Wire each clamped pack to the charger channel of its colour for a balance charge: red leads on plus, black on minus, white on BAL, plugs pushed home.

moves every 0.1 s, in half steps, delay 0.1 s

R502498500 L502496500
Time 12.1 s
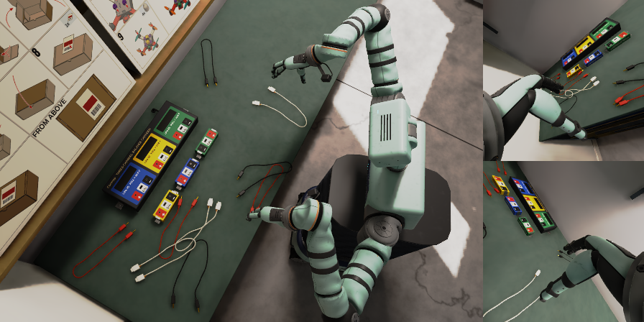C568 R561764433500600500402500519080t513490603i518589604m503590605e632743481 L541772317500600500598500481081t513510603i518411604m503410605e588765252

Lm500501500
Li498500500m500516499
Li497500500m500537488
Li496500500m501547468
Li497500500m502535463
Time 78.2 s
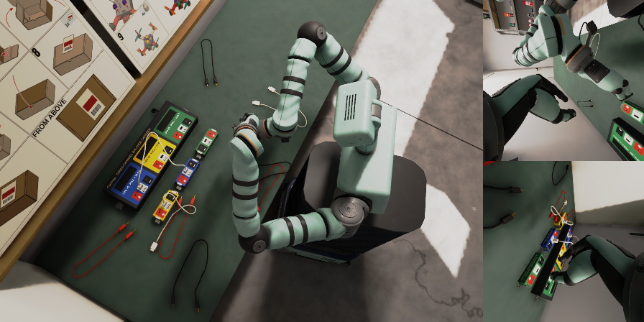C568 R520799392453577544431500427013t512521605i513557605m505536562e577740457 L520762388453576544432500427010t512476605i512444606m506464562e533778304

B501516492
B501528486
L498498486 B502538480
B503547476
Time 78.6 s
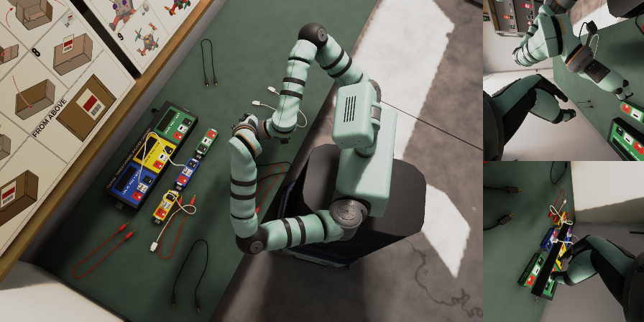C568 R519799389455577545429500429013t512521605i513557605m505536562e577740449 L518762385454577545429500429010t512476605i512444606m506464562e528778298

B503555472
B503559469
B504562468
B504563468
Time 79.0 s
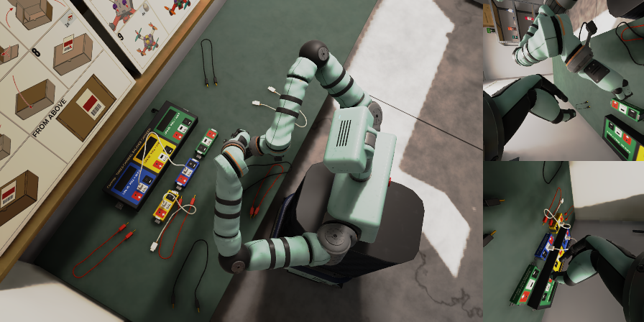C568 R513799376459577549423500436013t512521605i513557605m505536562e577740431 L512762372459576550423500436010t512476605i512444606m506464562e513778285

B504561469
B503556471
B503550475
B502541479
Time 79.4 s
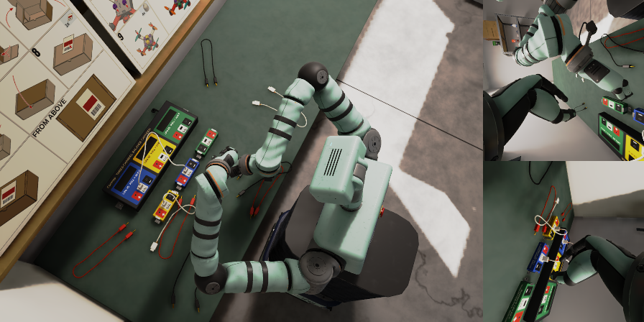C568 R505799363464577553417501444013t512521605i513557605m505536562e574740413 L504762359464576553418501443010t512476605i512444606m506464562e498778274

B501531484
B501520490
B501509495
hold
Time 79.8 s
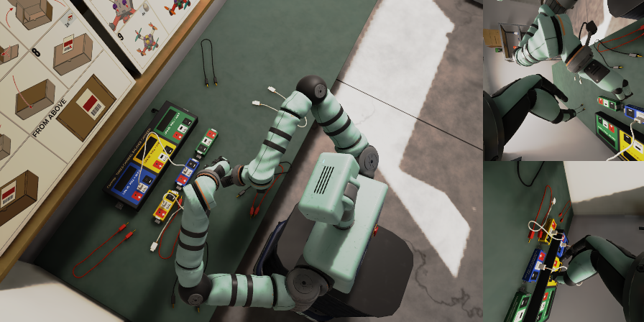C568 R502799357466577555415500447013t512521605i513557605m505536562e573740406 L500762354466576555415500447010t512476605i512444606m506464562e492777270

hold
hold
hold
hold
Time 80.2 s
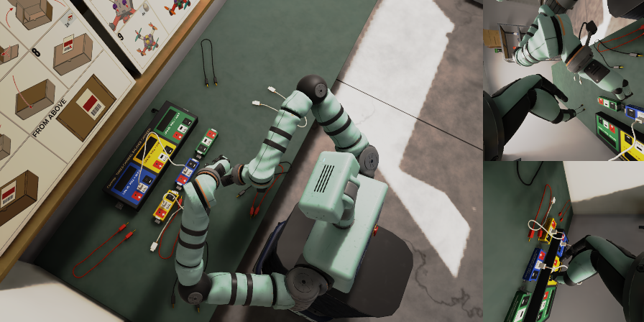C568 R502799358466577555415500447013t512521605i513557605m505536562e573740406 L501762355466576555415500447010t512476605i512444606m506464562e492778270

hold
hold
hold
R502498500
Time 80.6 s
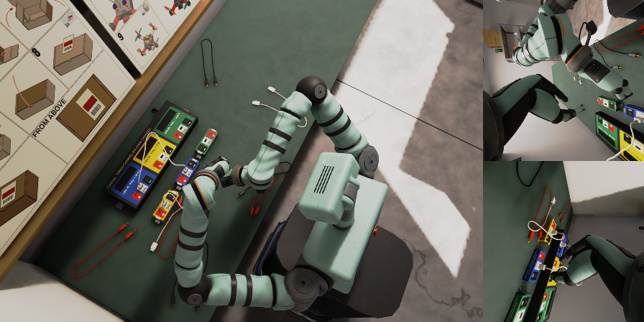C568 R502799358466577555415500447013t512521605i513557605m505536562e573740406 L500762354466576555415500447010t512476605i512444606m506464562e492778270

R492502492492502502500
R475508477476508505500e478522497
R457516465458514507500e468534495
R441524451442518509500e458548493
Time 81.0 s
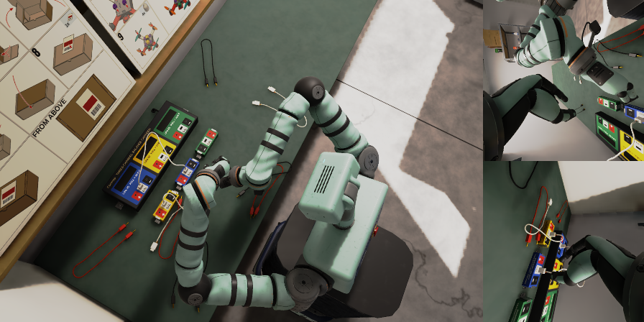C568 R499801355467581549413494450013t512521605i513557605m505536562e571742405 L500762354466576555415500447010t512476605i512444606m506464562e492778270

R429530440428522508500e450564491
R422536432416526504500e446578489
R420540432408530502500e446590487 Le500504504
R424542434404532498500e450600485
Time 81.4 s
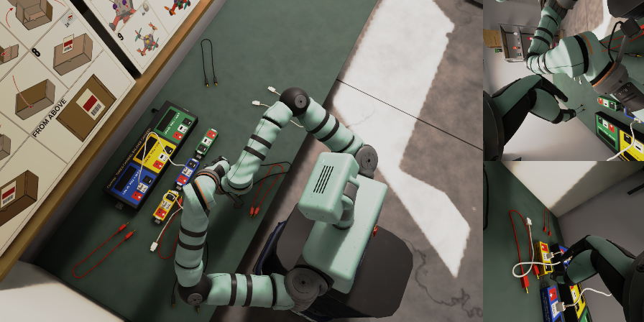C568 R481810339469595500407469481013t512521605i513557605m505536562e558759402 L500762354466576555415500447010t512476605i512444606m506464562e492778270

R431542440404530494500e456602481
R441544451408528490500e466598481
R449542461416526488500e474592479
R461538471428522486500e482582480
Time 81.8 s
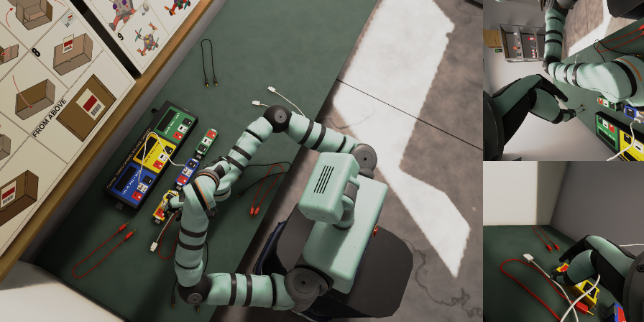C568 R466819325469578445405479524013t512521605i513557605m505536562e550778397 L500762354466576555415500447010t512476605i512444606m506464562e492778270

R474530481442518487500e488566484
R486520488460512491500e494546488
R494510494480506498500
R500500498494502500500
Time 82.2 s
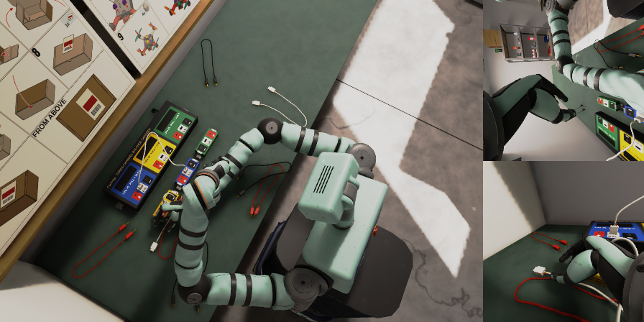C568 R460825320468556423408500539013t512521605i513557605m505536562e549788394 L500762354466576555415500447010t512476605i512444606m506464562e492778270

R502498502498502500500
hold
hold
hold
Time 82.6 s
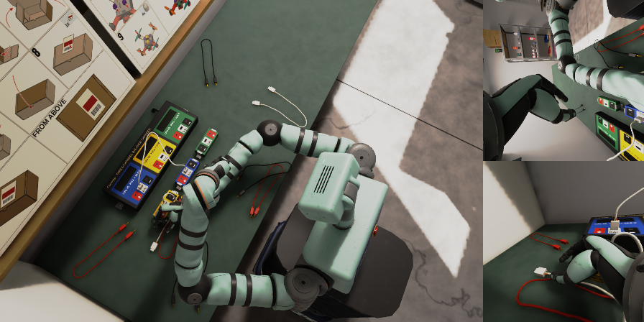C568 R460825320467554423408500540013t512521605i513557605m505536562e549789394 L500762354466576555415500447010t512476605i512444606m506464562e492778270

hold
hold
R506496502
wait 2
R496502484t500499500
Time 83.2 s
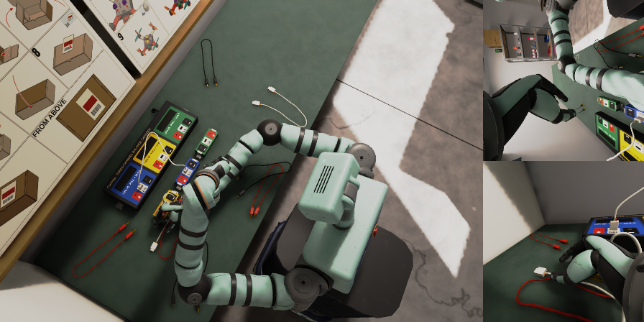C568 R460825320467554423408500540013t512521605i513557605m505536562e549789395 L500762354466576555415500447010t512476605i512444606m506464562e492778270

R489510470t500498500i499503500
R487514464
R487514464502502500500i500502500
R491514472
